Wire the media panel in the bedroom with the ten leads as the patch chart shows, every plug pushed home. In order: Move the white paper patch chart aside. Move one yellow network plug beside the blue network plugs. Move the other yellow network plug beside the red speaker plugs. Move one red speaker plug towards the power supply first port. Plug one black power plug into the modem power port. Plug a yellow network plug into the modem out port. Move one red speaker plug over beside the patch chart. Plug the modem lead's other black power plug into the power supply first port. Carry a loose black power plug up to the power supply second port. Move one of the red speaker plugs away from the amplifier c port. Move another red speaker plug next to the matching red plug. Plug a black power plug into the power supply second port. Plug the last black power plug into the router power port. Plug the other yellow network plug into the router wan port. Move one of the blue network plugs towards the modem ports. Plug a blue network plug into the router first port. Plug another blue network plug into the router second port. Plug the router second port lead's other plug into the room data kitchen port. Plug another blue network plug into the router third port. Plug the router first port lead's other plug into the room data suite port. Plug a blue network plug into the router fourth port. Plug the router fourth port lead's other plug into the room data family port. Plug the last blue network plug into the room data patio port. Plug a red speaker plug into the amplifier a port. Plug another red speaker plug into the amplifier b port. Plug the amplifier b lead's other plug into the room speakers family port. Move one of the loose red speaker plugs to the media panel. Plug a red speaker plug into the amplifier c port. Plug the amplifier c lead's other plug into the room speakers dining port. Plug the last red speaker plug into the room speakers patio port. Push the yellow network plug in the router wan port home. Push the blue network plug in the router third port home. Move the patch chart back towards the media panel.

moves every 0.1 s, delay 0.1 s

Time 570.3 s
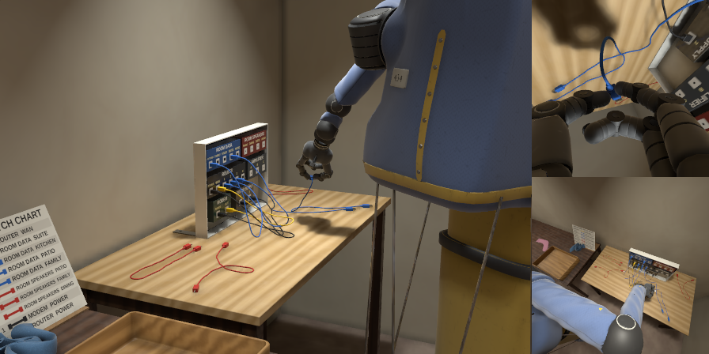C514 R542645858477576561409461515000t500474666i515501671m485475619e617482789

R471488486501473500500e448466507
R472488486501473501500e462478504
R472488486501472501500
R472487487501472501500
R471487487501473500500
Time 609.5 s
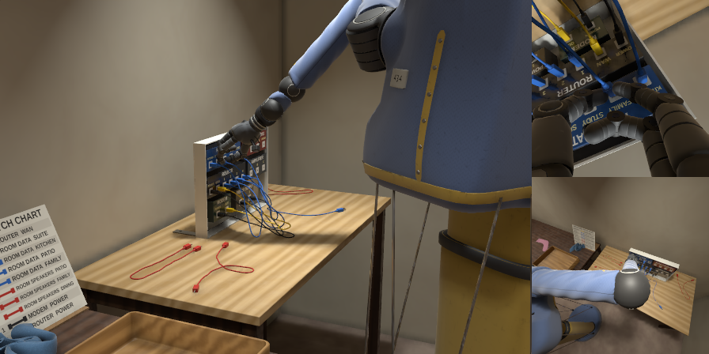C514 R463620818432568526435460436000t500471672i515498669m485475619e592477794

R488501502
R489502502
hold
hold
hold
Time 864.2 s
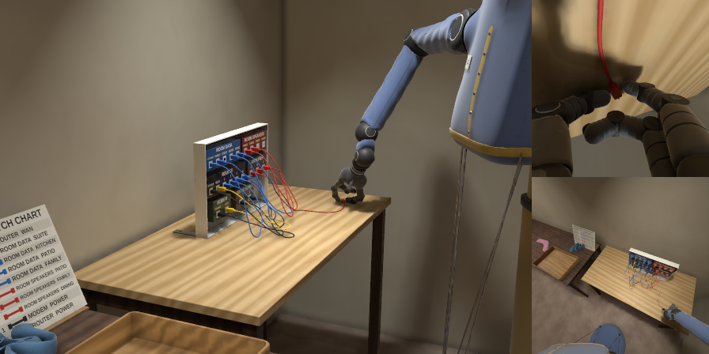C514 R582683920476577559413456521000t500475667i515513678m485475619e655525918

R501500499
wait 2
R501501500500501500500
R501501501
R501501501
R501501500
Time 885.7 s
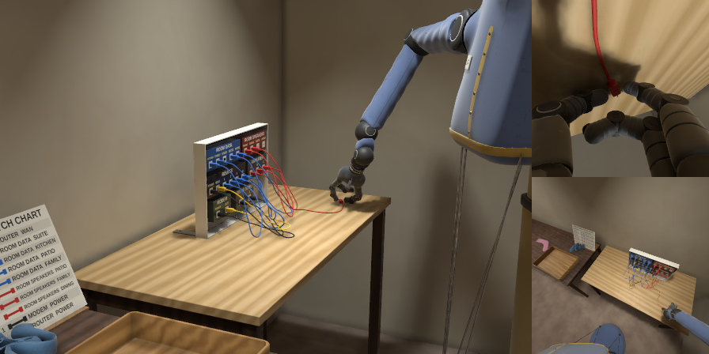C514 R580682919474577558412456519000t500471671i515512678m485475619e655524918

Rt500503496
R501501499500500501500t500500496
Rt500501496
Rt500499501
Rt500499503
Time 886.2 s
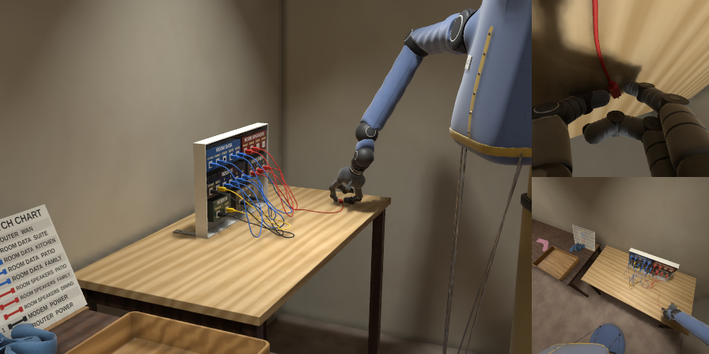C514 R580683919473577558412456518000t500473666i515512678m485475619e655525918

R501500499500499500500
R501501500t500499502
Rt500500501
Rt500501498
Rt500503496
Rt500501495
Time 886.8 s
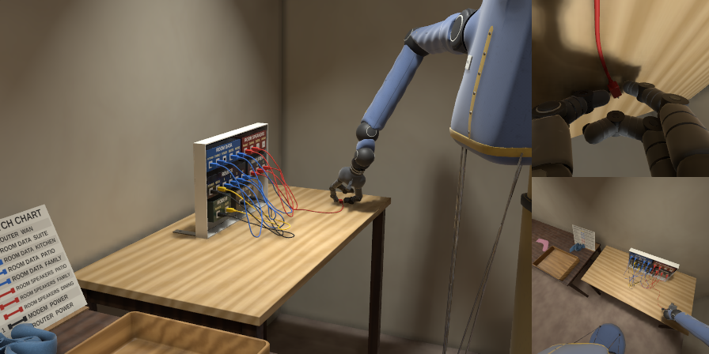C514 R580683919473577557412456518000t500473668i515512678m485475619e655525918

Rt500499500
R501500499501500500500t500497504
R501501500
Rt500498503
Rt500499501
Rt500499499
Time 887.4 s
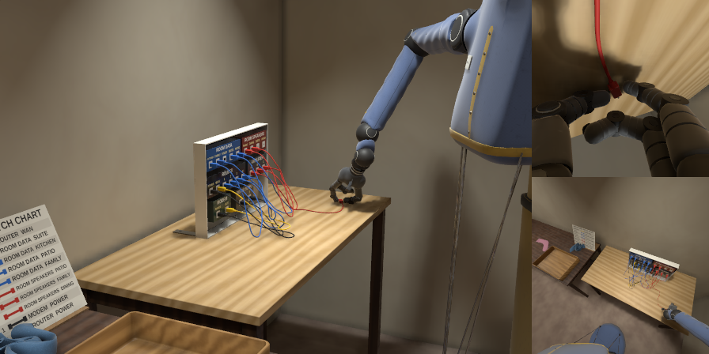C514 R580683919473577558412456517000t500474668i515512678m485475619e655525918

Rt500500497
Rt500501496i500487493
Rt500501498i500480489
Ri500477487
Rt500499503i500477485
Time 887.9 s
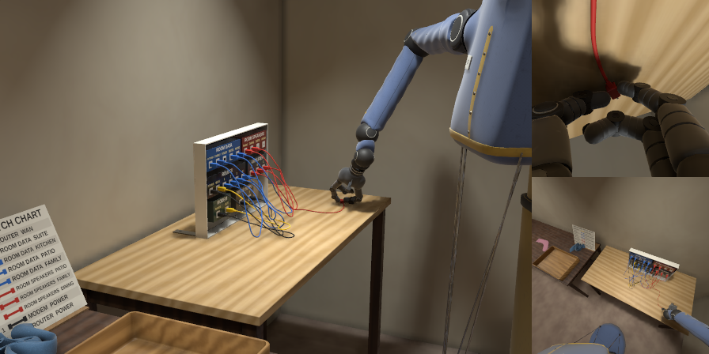C514 R580683920473577558412456517000t500473665i515502672m485475619e655525918

Rt500502503i500478485
Rt500505502i500478484
Rt500509500i500478484
Rt500512498
Rt500515496
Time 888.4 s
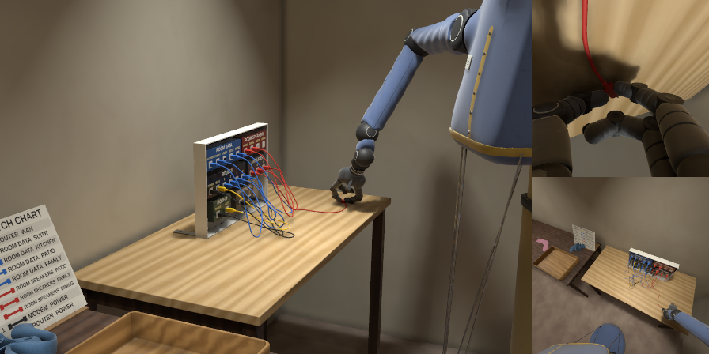C514 R580683919473577558412456518000t500472668i515499671m485475619e655525918

Rt500516493
hold
hold
hold
R501500499
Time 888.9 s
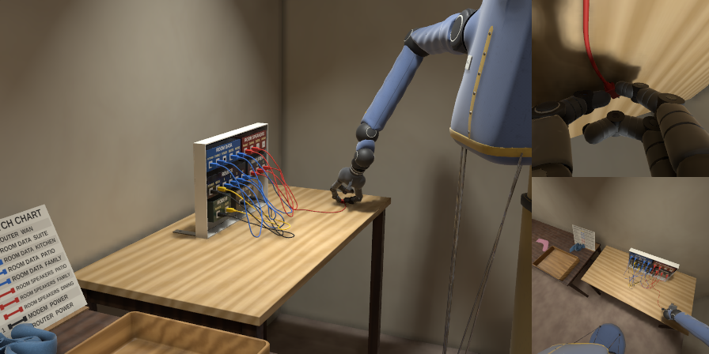C514 R580683919473577558412456517000t500475666i515501671m485475619e655525918

R501498499
R500497500
R500495500
R501493499
R501490499
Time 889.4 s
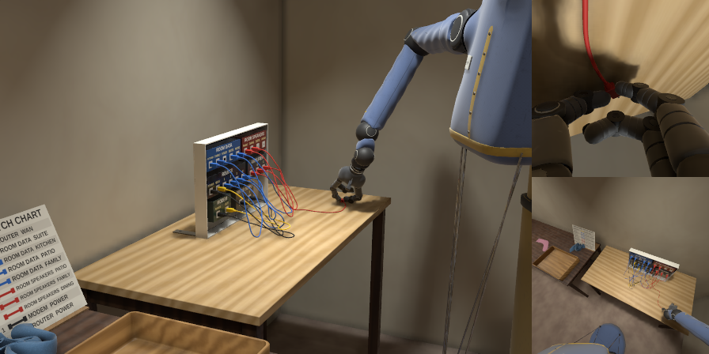C514 R580682920473577558412456517000t500474666i515501671m485475619e656524918

R501487499
R501485499
R500482499
R500482499
R500488499
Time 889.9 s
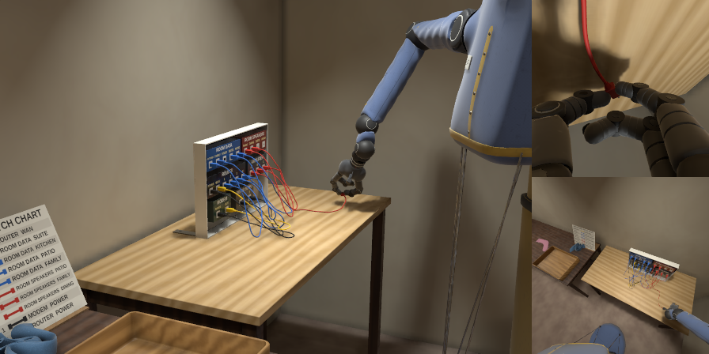C514 R580673920473577558412456517000t500474666i515501671m485475619e657517918

hold
hold
hold
hold
R497491497501497499500
R491483494501494499500
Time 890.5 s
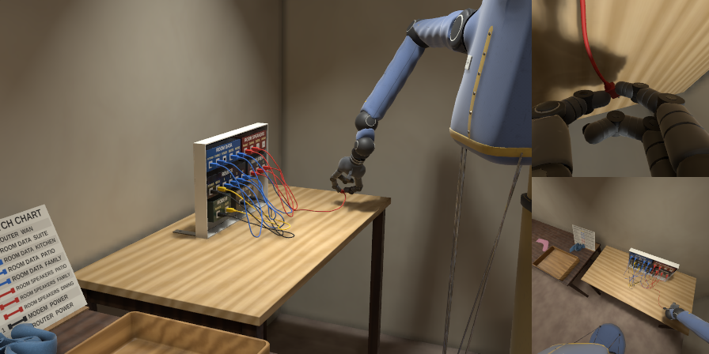C514 R580673919473577558412456518000t500474666i515501671m485475619e657516918

R485474491501491499500
R481469489501489499500
R479465488501488498500
R478464489502488498500
R478465488502488499500
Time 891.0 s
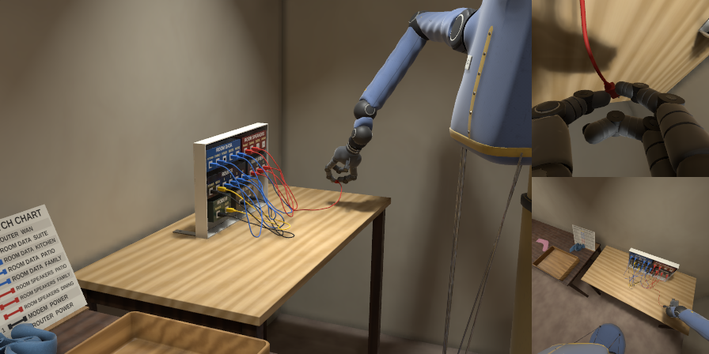C514 R571659915466577554409458502000t500474666i515501671m485475619e660507918

R479465489501488499500
R479466489501487499500
R478465489501487499500
R476467488501487499500
R474468488502487498500e508490499
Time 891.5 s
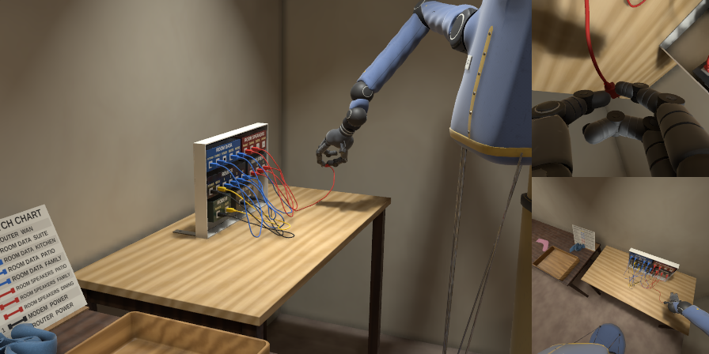C514 R559641909457576548410461480000t500474666i515501671m485475619e663496918

R473471488502487499500
R471472488502487499500
R469475488502487499500
R467477488502487499500
R465479488502487500500
